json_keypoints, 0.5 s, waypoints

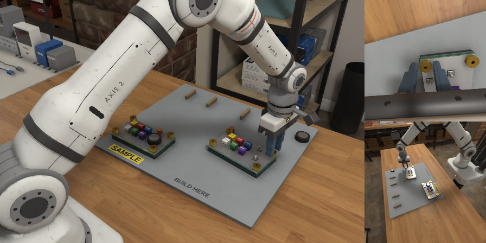R 641 -174 907, 1 0 -100, -99 12 -1, 26. Base. Camera -94 -450 1508, 64 52 -57, 63 -78 0
{"arm": {"points": [640.0, -173.8, 1026.8, 664.2, -176.5, 907.1, 618.6, -171.1, 906.5]}, "base": [0.0, 0.0, 0.000]}

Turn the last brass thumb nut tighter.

{"arm": {"points": [627.0, -146.6, 1052.1, 647.7, -130.7, 932.4, 608.9, -160.5, 931.7]}, "base": [0.1, 0.0, 0.000]}
